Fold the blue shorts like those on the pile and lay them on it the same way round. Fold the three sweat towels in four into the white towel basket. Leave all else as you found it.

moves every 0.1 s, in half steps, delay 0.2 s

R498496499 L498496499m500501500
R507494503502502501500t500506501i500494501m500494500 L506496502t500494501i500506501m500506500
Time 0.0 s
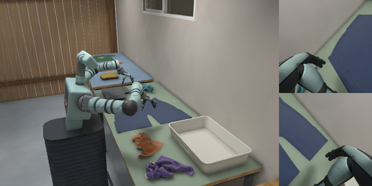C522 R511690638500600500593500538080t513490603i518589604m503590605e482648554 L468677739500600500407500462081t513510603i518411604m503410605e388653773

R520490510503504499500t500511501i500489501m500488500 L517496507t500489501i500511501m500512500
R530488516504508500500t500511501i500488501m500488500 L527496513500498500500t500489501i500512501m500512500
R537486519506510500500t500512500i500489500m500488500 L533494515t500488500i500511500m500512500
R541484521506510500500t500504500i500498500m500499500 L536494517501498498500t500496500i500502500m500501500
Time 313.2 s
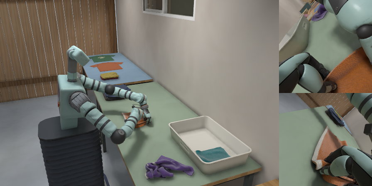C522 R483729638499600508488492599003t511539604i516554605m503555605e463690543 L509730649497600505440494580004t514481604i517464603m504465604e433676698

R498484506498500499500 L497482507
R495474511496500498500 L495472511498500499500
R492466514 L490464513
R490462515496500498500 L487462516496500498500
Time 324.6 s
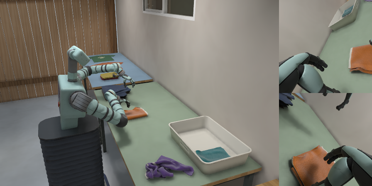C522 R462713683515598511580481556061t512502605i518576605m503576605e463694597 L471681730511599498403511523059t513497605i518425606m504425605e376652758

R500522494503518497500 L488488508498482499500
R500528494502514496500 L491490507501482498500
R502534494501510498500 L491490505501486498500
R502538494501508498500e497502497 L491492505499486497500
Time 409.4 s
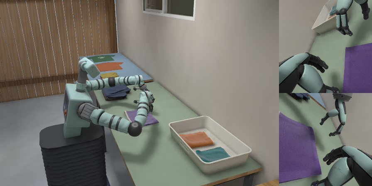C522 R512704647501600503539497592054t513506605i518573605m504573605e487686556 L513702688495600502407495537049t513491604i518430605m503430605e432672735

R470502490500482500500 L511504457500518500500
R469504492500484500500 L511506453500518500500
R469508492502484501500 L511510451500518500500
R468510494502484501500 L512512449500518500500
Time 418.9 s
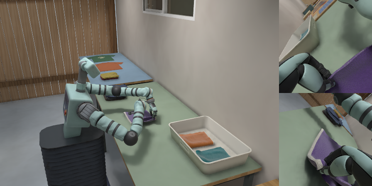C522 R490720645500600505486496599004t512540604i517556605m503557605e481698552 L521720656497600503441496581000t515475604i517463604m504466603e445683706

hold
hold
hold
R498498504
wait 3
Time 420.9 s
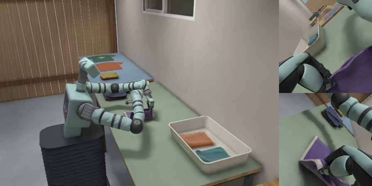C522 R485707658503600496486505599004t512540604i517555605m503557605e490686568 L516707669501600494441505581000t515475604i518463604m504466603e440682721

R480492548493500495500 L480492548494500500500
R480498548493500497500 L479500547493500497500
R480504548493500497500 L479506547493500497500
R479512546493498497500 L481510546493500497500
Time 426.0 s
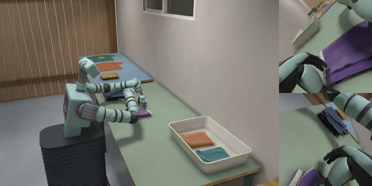C522 R467720703502600502484499599061t513503604i518576605m503576605e481695609 L498720715499600499440500580061t513497604i517424605m503424605e416690747

R500458496502500501500 L498458495
R498454495 L498454495
R498452495 L500450496
R500454494 L500454494
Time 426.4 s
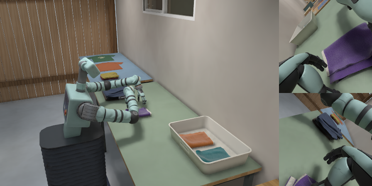C522 R467713704499600507484493598061t513503604i518576605m503576605e482693609 L498713716496600505440493579061t513497604i517424605m503424605e418685747

R501458492 L501460492
R500474494 L500474494
hold
hold
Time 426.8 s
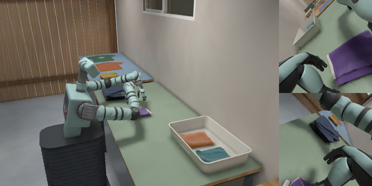C522 R467704703499600507484493598061t513503604i518576605m503576605e484686609 L498704715496600505440493579061t513497604i517424605m503424605e419679747

hold
hold
R499496493502506501500 L494492500501498498500
R497496486503512499500 L488486504499494497500
R496498483503516499500 L485482505497490497500
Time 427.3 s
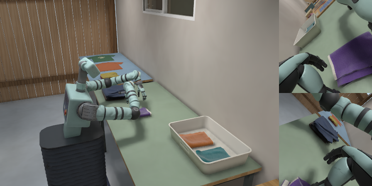C522 R467703703499600508485492599061t513503604i518576605m503576605e484686609 L498703715496600505439493579061t513497604i517424605m503424605e420679747

R498498484503516499500 L484482507497488497500
R498498484501518498500e500508489 L484482508497488497500
R497498481501520498500 L482480508496488498500
R497500481503522499500 L482478508496486498500
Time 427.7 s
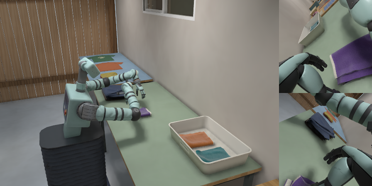C522 R467703700501600509497491600061t513503604i518576605m503576605e486686606 L495700717499600503433496574061t513497604i517424605m503424605e416678750

R497502480503524499500 L481478510497484497500
R497500481503524499500 L479476509497484497500
R499500482503524499500 L478476511495484496500
R499502482503526499500 L477478510495484496500
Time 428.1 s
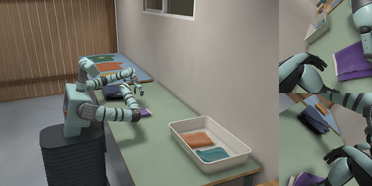C522 R467704696504599511515489598061t513503604i518576605m503576605e486687603 L491696719501600501425500566061t513497604i517424605m503424605e410676754

R499504482503526499500 L477476510495484496500
R499504482503526499500 L476476512497482497500
R499506482503528499500 L475476509499482497500
R499506482503528499500 L475476509499482497500
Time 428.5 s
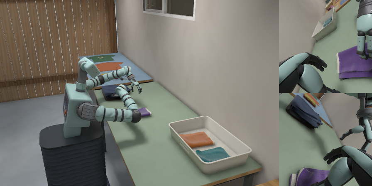C522 R467705693507599512534486593061t513503604i518576605m503576605e487688602 L486691722504600497417505556061t513497604i517424605m503424605e403675758

R499506482503528499500 L475476509499480497500
R500508485503530499500 L475476509499480497500
R499510487502530496500 L475476509499482497500
R499510487502528496500 L475476509499482497500
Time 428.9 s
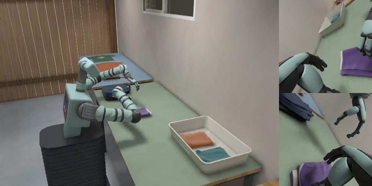C522 R467707689510599513553484583061t513503604i518576605m503576605e486688602 L481686725507600498410507543061t513497604i517424605m503424605e395671761

R501510487503528499500 L475478509499480497500
R501512487503528499500 L473478508499480497500
R500512489503526499500 L475478507501482498500
R499512491503526499500 L476480505501484498500
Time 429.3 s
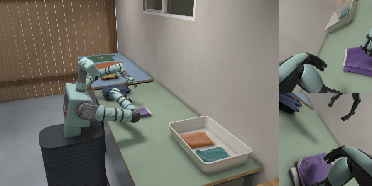C522 R468710687514598512570482569061t513503604i518576605m503576605e485689604 L475682727510600498405510529061t513497604i517424605m503424605e387666763

R499514491503526499500 L476480505499484497500
R499514491503524499500 L475480507499484497500
R499514491503522499500 L478482506499484497500
R500520494501518498500 L479484504498484499500
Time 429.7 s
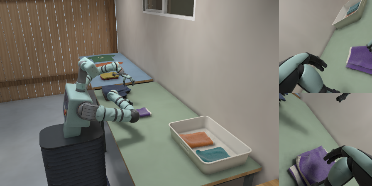C522 R468714685517598511582480553061t513503604i518576605m503576605e483690607 L470678729512599499402512516061t513497604i517424605m503424605e380661764

R502528494501514498500 L479484504500486500500
R500534494501510498500 L481484503501488498500
R500538496501510498500 L483484504501488498500
R502536496501508498500 L484486502501490498500
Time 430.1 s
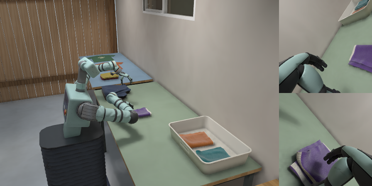C522 R469720685519598510588478542061t513503604i518576605m503576605e482693609 L466675731513599500401513504061t513497604i517424605m503424605e374657764

R502530496501506498500 L487490501498492499500
R500516496 L491494501
R499502497 L496496498500498500500
R499498497
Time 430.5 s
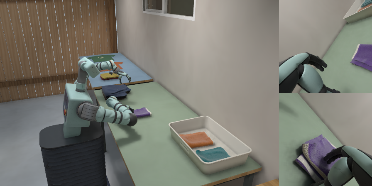C522 R470728684521597509590477537061t513503604i518576605m503576605e479698609 L463673732514599500401514497061t513497604i517424605m503424605e370654763

hold
hold
R499502497
R499504497t500499500
R499502497
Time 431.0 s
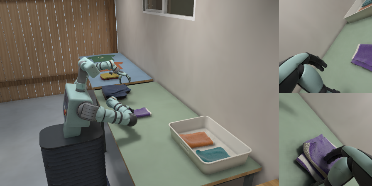C522 R470728684521597509590477537061t513503604i518576605m503576605e479699609 L463673732514599500401514497061t513497604i517424605m503424605e370653763

hold
hold
hold
Rm500501500
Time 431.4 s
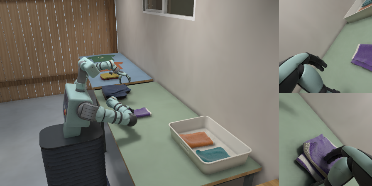C522 R470728684520597509590478537061t513503604i518576605m503576605e479699609 L463673732514599500401514497061t513497604i517424605m503424605e370653763

Rt499498500
Rt500503500i500497500m500497500
R499502497499502502500t500505500i500494500m500495500
R501502498497502503500m500495500
R503500499497500503500t500506500i500494500m500495500
R503500499498500504500t500506500i500494500m500495500
R501500498500500504500t500505500m500495500
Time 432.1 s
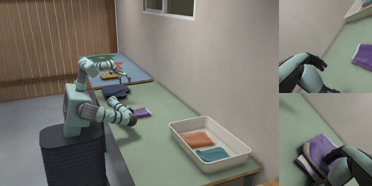C522 R470728684519598507591480536056t513505604i518573605m503573605e479699609 L463673732514599500401514497061t513497604i517424605m503424605e370653763

R501500498498500504500t500505500i500495500m500495500
Rt500505500i500495500m500495500
R499500497i500495500m500495500
R501502498500500500500t500504500i500495500m500495500
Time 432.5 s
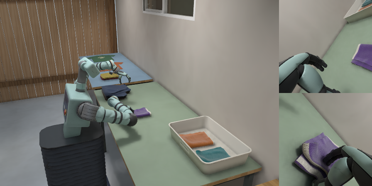C522 R470729685516598506591482537046t513510604i518569605m503570605e479698609 L463673732514599500401514497061t513497604i517424605m503424605e370653763

Rt500504500i500495500m500495500
R501500498501500498500i500495500m500495500
Rt500503500i500495500m500495500
R499502497t500503500i500495500m500495500
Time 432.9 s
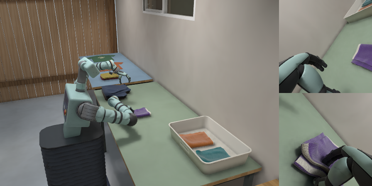C522 R471729685517598506591482537039t513515604i518566605m503566605e480698609 L463673732514599500401514497061t513497604i517424605m503424605e370653763

R501502498502500501500t500503500i500495500m500495500
R501502498503500499500t500504500i500494500m500495500
R499502497501500498500i500494500m500495500
R499500497t500504500i500494500m500495500
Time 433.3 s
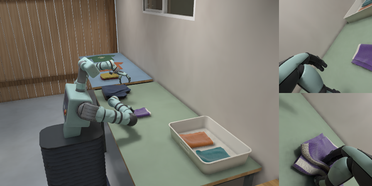C522 R472729685518598507591480536032t513518604i518563606m503563605e480698609 L463673732514599500401514497061t513497604i517424605m503424605e370653763

R498502499500500500500t500504500i500493500m500494500
R499502497501500498500i500492499
R499502497501500498500t499504500i500492499m500494499
R501502498501500498500t499504500i500491499m500494499
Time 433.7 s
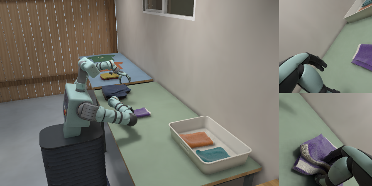C522 R472729685520598508591478536025t513522604i518559606m503560606e480698609 L463673732514599500401514497061t513497604i517424605m503424605e370653763

R501502498501500498500i499497499m500494499
R499502497502500496500t500505500
R499502497502500496500t500505500m500495500
R499502497502500496500t500506500m500499500
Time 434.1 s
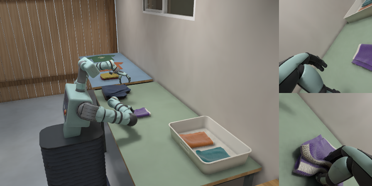C522 R473729685523597509590476536018t513524605i518555606m503556605e480698609 L463673732514599500401514497061t513497604i517424605m503424605e370653763

R501502498502500496500t500507500i500499500
R501502498502500494500t500508498i500496499m500496499
R501502498502500494500t502519492i500488496m500491497
R501502498502500494500t503529486i499480493m501487495
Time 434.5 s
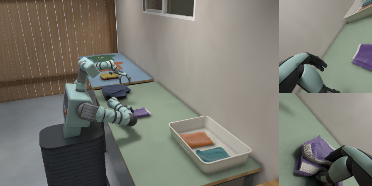C522 R473729686526596510589472536016t513527606i517556605m503555606e479698609 L463673732514599500401514497061t513497604i517424605m503424605e370653763

R501502498502500494500t504531484i499479492m501487495
hold
hold
hold
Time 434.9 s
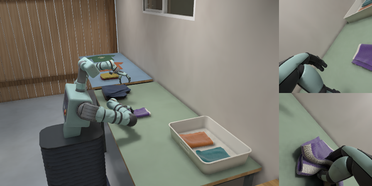C522 R473729686531594512588467535009t513530604i517552605m504553605e479699609 L463673732514599500401514497061t513497604i517424605m503424605e370653763

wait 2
R501492498502500501500
R503480499
R503472499
R503468499
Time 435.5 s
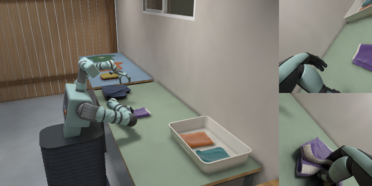C522 R474727686531594513587466535008t513531604i516552605m504552605e479699609 L463673732514599500401514497061t513497604i517424605m503424605e370653763

R504464500501500498500
R506462500
R508460501e509478504
R510458502503500499500e511474505
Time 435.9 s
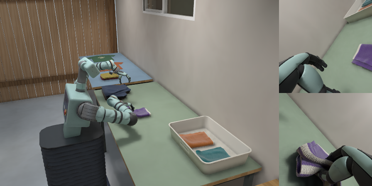C522 R475721686532594513587466535008t513531604i516552605m504552605e480697609 L463673732514599500401514497061t513497604i517424605m503424605e370653763

R512458503
R516458504
R520458504
R520456504501500498500
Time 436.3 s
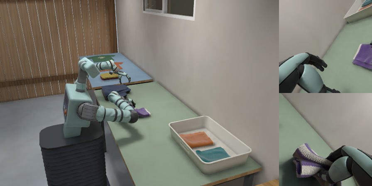C522 R478712688532594514587465535008t513531604i516552605m504552605e482693610 L463673732514599500401514497061t513497604i517424605m503424605e370654763

R522456505
R524456505501500498500
R522458505502500496500
R522458505
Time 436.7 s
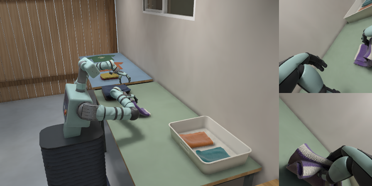C522 R483703689532594514587465535008t513531604i516552605m504552605e483687611 L463673732514599500401514497061t513497604i517424605m503424605e370653763

R521458502502500496500e507470499
R521460502502500496500e507470499
R521462502502500496500
R520462504503500497500
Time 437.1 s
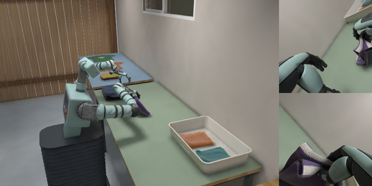C522 R488695691535593514586462535008t513531604i516552605m504552605e485681611 L463673732514599500401514497061t513497604i517424605m503424605e370653763

R518464503503500497500
R517466500502500496500
R517468500502500496500m500489495
R515472500502500496500
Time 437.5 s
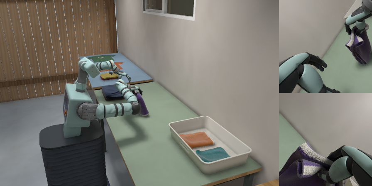C522 R493687692537592516585460534008t513531604i516552605m504552605e486677611 L463673732514599500401514497061t513497604i517424605m503424605e370653763

R513474501502500496500
R511478500
R505486498
hold
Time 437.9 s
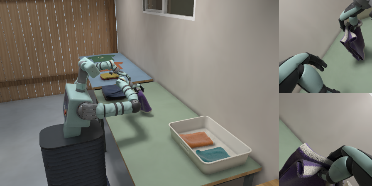C522 R497682693539591516584458534008t513532604i516553605m504552605e486673611 L463673732514599500401514497061t513497604i517424605m503424605e370653763

hold
hold
hold
hold
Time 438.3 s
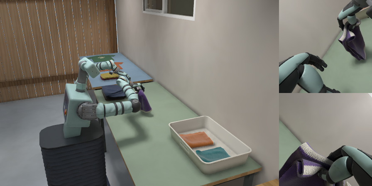C522 R498681693539591516584458534008t513532604i516553605m504552605e486672611 L463673732514599500401514497061t513497604i517424605m503424605e370653763

hold
hold
hold
hold
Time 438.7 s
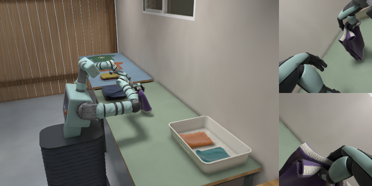C522 R498681693539591516584458534008t513532604i516553605m504552605e486672611 L463673732514599500401514497061t513497604i517424605m503424605e370653763

hold
hold
hold
hold
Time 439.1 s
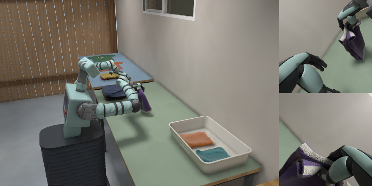C522 R498681693539591516584458534008t513532604i516553605m504552605e486672611 L463673732514599500401514497061t513497604i517424605m503424605e370653763

hold
hold
hold
hold
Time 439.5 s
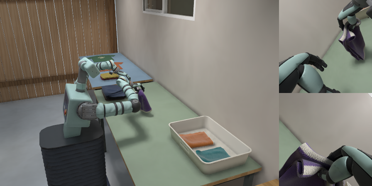C522 R498681693539591516584458534008t513532604i516553605m504552605e486672611 L463673732514599500401514497061t513497604i517424605m503424605e370653763

hold
hold
hold
hold
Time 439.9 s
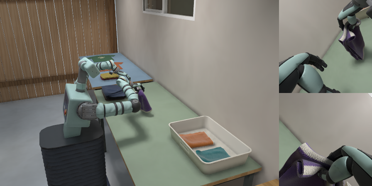C522 R498681693539591516584458534008t513532604i516553605m504552605e486672611 L463673732514599500401514497061t513497604i517424605m503424605e370653763

hold
hold
hold
hold
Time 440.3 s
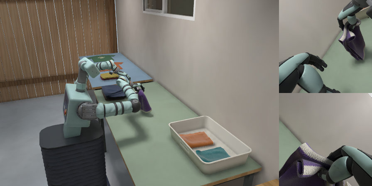C522 R498681693539591516584458534008t513532604i516553605m504552605e486672611 L463673732514599500401514497061t513497604i517424605m503424605e370653763

hold
R507486494501502498500
R517474490
R522468487501500498500
R525466486502500496500
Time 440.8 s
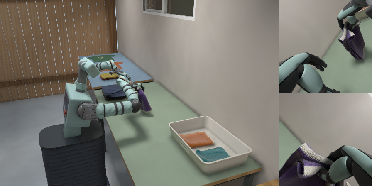C522 R498680693539591516584457533008t513532604i516553605m504552605e486672610 L463673732514599500401514497061t513497604i517424605m503424605e370653763

R528464483502500496500
R529462482502500496500
R532460480502500496500
R534460481502500496500e506476479
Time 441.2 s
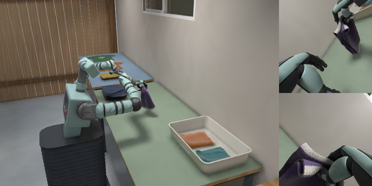C522 R504673691541590517583456533008t513532604i516553605m504552605e488668607 L463673732514599500401514497061t513497604i517424605m503424605e370653763

R537462478502500494500
R538462475502500494500
R539464473502500494500
R542466472
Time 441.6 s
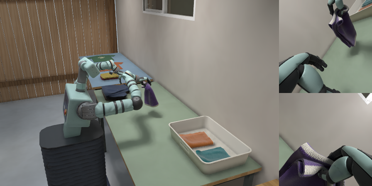C522 R513665687543588518582453533008t513532604i516553605m504552605e490664602 L463673732514599500401514497061t513497604i517424605m503424605e370653763

R544472472502502496500
R542476470502500494500
R544478466502500494500
R545478464
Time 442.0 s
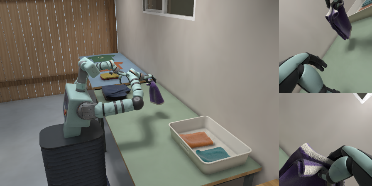C522 R522659682546587518581451532008t513532604i516553605m504552605e491661597 L463673732514599500401514497061t513497604i517424605m503424605e370653763

R547480465502500496500
R547480463502500494500
R546482460
R546482460502500496500
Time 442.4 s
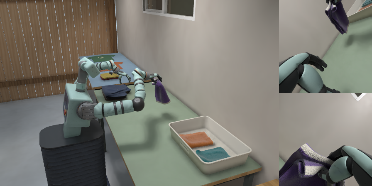C522 R533654675548585519579448532008t513532604i516553605m504552605e492660590 L463673732514599500401514497061t513497604i517424605m503424605e370653763

R544482460502500494500
R544484460
R544486460502500496500t504527486e500494474
R543488459
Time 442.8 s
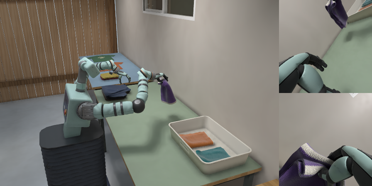C522 R544651667551584520578445532008t513532603i516553605m504552605e493660584 L463673732514599500401514497061t513497604i517424605m503424605e369653763

R541490458502500496500
R540490460
R537492461502500496500
R534492464502500496500
